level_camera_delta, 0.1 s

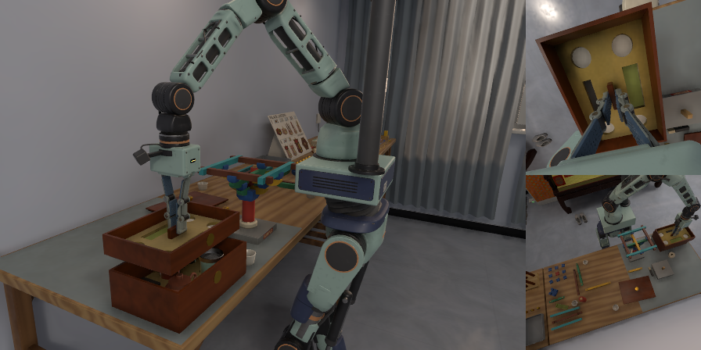R -187 323 780, 0 100 0, -90 0 44, 11. Base. Camera 1273, 1 25 97, 100 -3 0

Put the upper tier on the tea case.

R515503480500500500490 B500500500
